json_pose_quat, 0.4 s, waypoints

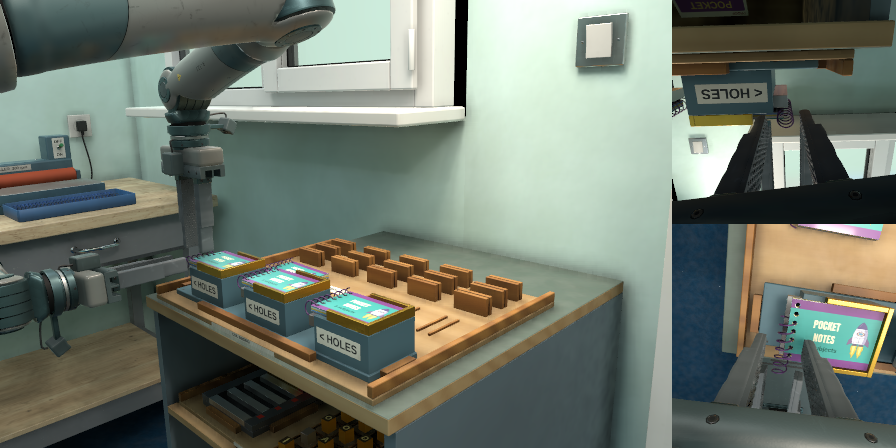R 544 65 104, 0 0 -100, 0 -100 0, 40. L 491 64 76, 100 0 -1, 0 99 -12, 35. Base. Camera 40 -821 360, 67 71 -23, 72 -69 -3
{"right": {"position": [0.544, 0.065, 0.104], "rotation": [0.001, -1.000, 0.000, 0.001], "gripper": 0.040}, "left": {"position": [0.491, 0.064, 0.076], "rotation": [0.702, -0.041, 0.709, -0.043], "gripper": 0.035}, "base": [0.000, 0.000, 0.000]}

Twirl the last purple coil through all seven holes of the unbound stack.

{"left": {"position": [0.491, 0.067, 0.078], "rotation": [0.581, -0.395, 0.592, -0.394]}}
